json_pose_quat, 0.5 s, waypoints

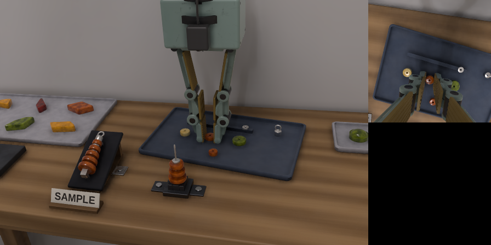R 742 -405 878, 0 0 -100, 0 -100 0, 18. Camera 129 -532 1256, 83 24 -50, 23 -97 -7
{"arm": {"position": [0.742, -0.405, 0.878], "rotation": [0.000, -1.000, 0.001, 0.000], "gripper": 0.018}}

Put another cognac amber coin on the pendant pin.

{"arm": {"position": [0.710, -0.400, 0.930], "rotation": [0.000, -1.000, 0.001, -0.001], "gripper": 0.014}}
